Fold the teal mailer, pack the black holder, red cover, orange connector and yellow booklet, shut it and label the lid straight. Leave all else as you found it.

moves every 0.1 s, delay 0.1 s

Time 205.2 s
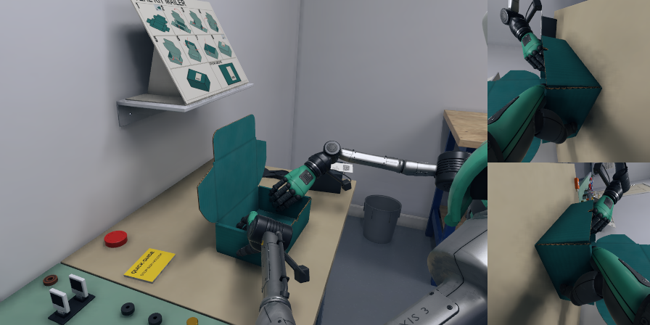C522 R527625473436575519463492407005t516535624i521555625m504555625r488556621l473557609e641589460 L503624421445575536452507412005t514466624i521446625m503445625r487445622l472445609e517578299

R493505504 L500504499502497502500
hold
R498505502500498502500
R499505502 L499505500501500501500i500505498r501504498
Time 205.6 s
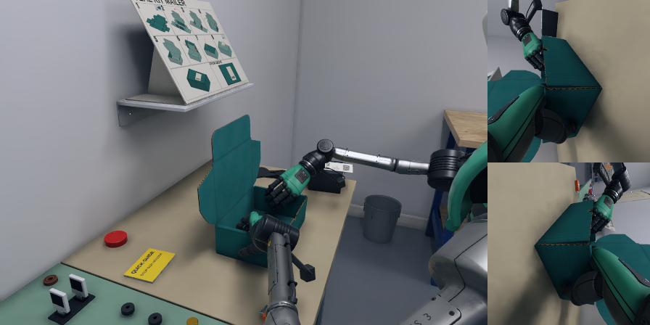C522 R524625473436575516468492406005t516535624i521555625m504555625r488556621l473557609e637588459 L503624420442575534457507410005t515466624i521446625m503445625r487445622l472445609e518580299

R499505502500499502500t499513495r500499500
hold
R500504502t499507498i500497499m500499499
R500503503t500500501i500499500m500499500r500500499l500499500
R501502503t500499500i500501500m500501500r500501500l500501500
R501500503t500499500i500502500m500502500r500502500l500502500
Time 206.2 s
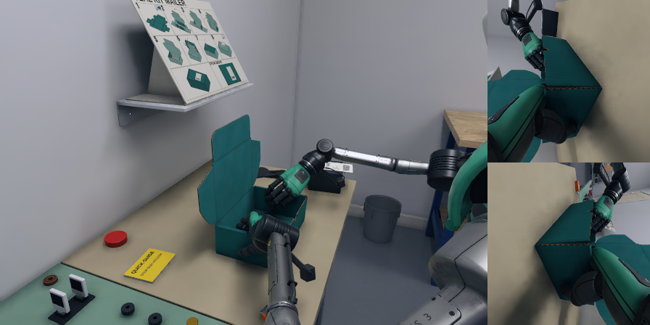C522 R524625473435575516468492405006t516534624i522555626m504556625r487556621l473556610e637588459 L503624420443575534457508410005t515466624i521446625m503446625r487446622l472445609e518580299

R502498503499499500500t500498500i500502500m500503500r500503500l500502500
R502495502497499496500t500497500i500503500m500503500r500503500l500503500
R502492502494499493500t500492500i500510499m500509500r500509500l500507500
R501489501493499492500t499489500i500516499m500513500r500510500l500515499
